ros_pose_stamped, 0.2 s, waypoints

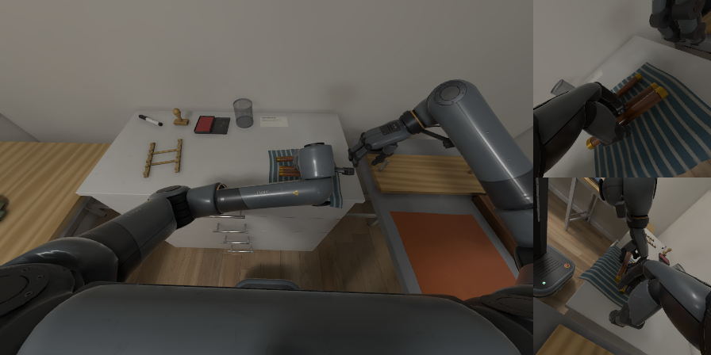R 493 -296 967, 0 0 -100, -1 100 0, 43, tips 17 17 124, 26 77 125, 6 76 124, -13 40 67. L 485 -114 903, 0 0 -100, -100 -1 0, 15, tips 17 -32 123, 25 -64 124, 6 -63 124, -13 -42 56. Base. Head 2 55. Camera 122 1 1394, 57 2 -82, 3 -100 0
right_pose: {position: {x: 0.4927, y: -0.2955, z: 0.9673}, orientation: {x: 0.004, y: -1.000, z: -0.002, w: 0.001}}
right_gripper: {position: 0.0433}
right_thumb: {thumb_x: 0.0171, thumb_y: 0.0167, thumb_z: 0.1238}
right_index: {index_x: 0.0262, index_y: 0.0765, index_z: 0.1249}
right_middle: {middle_x: 0.0056, middle_y: 0.0765, middle_z: 0.1245}
right_ring: {ring_x: -0.0131, ring_y: 0.0402, ring_z: 0.0671}
left_pose: {position: {x: 0.4854, y: -0.1136, z: 0.9028}, orientation: {x: -0.710, y: 0.704, z: 0.001, w: 0.002}}
left_gripper: {position: 0.0151}
left_thumb: {thumb_x: 0.0168, thumb_y: -0.0321, thumb_z: 0.1228}
left_index: {index_x: 0.0251, index_y: -0.0639, index_z: 0.1240}
left_middle: {middle_x: 0.0056, middle_y: -0.0634, middle_z: 0.1241}
left_ring: {ring_x: -0.0135, ring_y: -0.0420, ring_z: 0.0564}
base: {forward: 0.0000, left: 0.0000, turn_left: 0.000}
head: {pan: 0.032, tilt: 0.959}

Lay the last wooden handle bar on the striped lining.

right_pose: {position: {x: 0.4925, y: -0.2952, z: 0.9672}, orientation: {x: 0.004, y: -1.000, z: -0.008, w: -0.005}}
right_gripper: {position: 0.0431}
right_thumb: {thumb_x: 0.0170, thumb_y: 0.0172, thumb_z: 0.1238}
right_index: {index_x: 0.0262, index_y: 0.0769, index_z: 0.1249}
right_middle: {middle_x: 0.0056, middle_y: 0.0778, middle_z: 0.1244}
right_ring: {ring_x: -0.0131, ring_y: 0.0394, ring_z: 0.0666}
left_pose: {position: {x: 0.4853, y: -0.1156, z: 0.8908}, orientation: {x: -0.710, y: 0.705, z: -0.002, w: 0.000}}
left_gripper: {position: 0.0011}
left_thumb: {thumb_x: 0.0188, thumb_y: -0.0401, thumb_z: 0.1208}
left_index: {index_x: 0.0251, index_y: -0.0595, index_z: 0.1224}
left_middle: {middle_x: 0.0056, middle_y: -0.0593, middle_z: 0.1221}
left_ring: {ring_x: -0.0135, ring_y: -0.0430, ring_z: 0.0564}
head: {pan: 0.029, tilt: 0.957}
